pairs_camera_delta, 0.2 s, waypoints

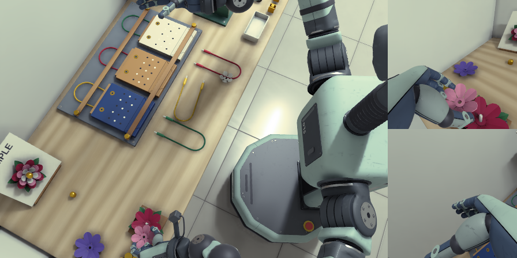R -97 -277 725, -81 51 -29, -57 -60 56, 81, tips 13 -10 103, 18 89 104, 3 90 105, -11 90 102. L -131 284 834, -42 -19 89, 76 -61 23, 32, tips 12 -7 105, 13 -67 105, 5 -36 59, -8 -34 52. Base. Camera 945, 0 -35 -94

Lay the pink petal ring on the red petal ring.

R: position x=+0 y=+0 z=+0 rotation rx=+0.1 ry=+0.1 rz=+0.0 | L: position x=+2 y=-10 z=+5 grip=-3 thumb thumb_x=+0 thumb_y=-2 thumb_z=+0 index index_x=+0 index_y=+2 index_z=+0 middle middle_x=+0 middle_y=+0 middle_z=+0 ring ring_x=+0 ring_y=+0 ring_z=+1
